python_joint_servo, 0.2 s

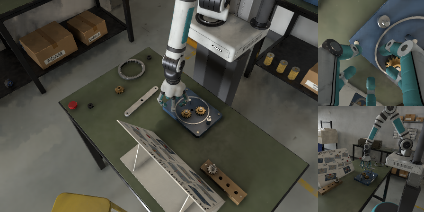R joints -18 27 132 2 20 -67, 419 120 941, 0 1 -100, 12 99 1, 60, tips 0 -38 146, 35 -12 146, 23 31 146, -22 31 146, -36 -12 146. Torso joints 795. Base. Camera 900 598 1839, -38 -45 -81, -74 67 -3
arm.servo_j([-0.314, 0.479, 2.302, 0.031, 0.356, -1.166])
arm.gripper.move(0.060)
arm.move_thumb(0.000, -0.038, 0.146)
arm.move_index(0.035, -0.012, 0.146)
arm.move_middle(0.023, 0.031, 0.146)
arm.move_ring(-0.022, 0.031, 0.146)
arm.move_little(-0.036, -0.012, 0.146)
torso.move(0.795)
base.move(0.000, 0.000, 0.000)

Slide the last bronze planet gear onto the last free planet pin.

arm.servo_j([-0.181, 0.482, 2.285, 0.003, 0.372, -1.259])
arm.move_index(0.036, -0.012, 0.146)
arm.move_middle(0.022, 0.031, 0.147)
arm.move_little(-0.036, -0.011, 0.146)
